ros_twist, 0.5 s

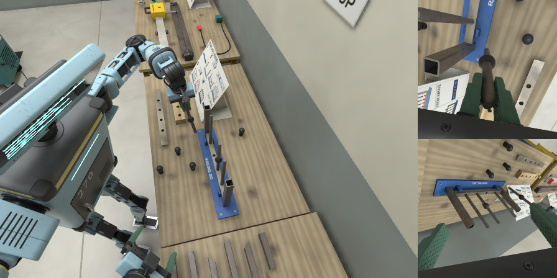R 409 -191 381, -3 76 -65, -85 33 42, 110. L 335 398 296, 16 6 -99, -90 -41 -17, 16. Base. Camera 578 -290 1088, -11 56 -82, 98 20 0

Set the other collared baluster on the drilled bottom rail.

right_twist: {linear: {x: 0.000, y: 0.000, z: 0.000}, angular: {x: 0.00, y: 0.00, z: 0.00}}
right_gripper: {position: 0.110}
left_twist: {linear: {x: 0.163, y: -0.160, z: -0.013}, angular: {x: 0.04, y: -0.07, z: 0.00}}
left_gripper: {position: 0.000}
cmd_vel: {linear: {x: 0.000, y: 0.000}, angular: {z: 0.000}}
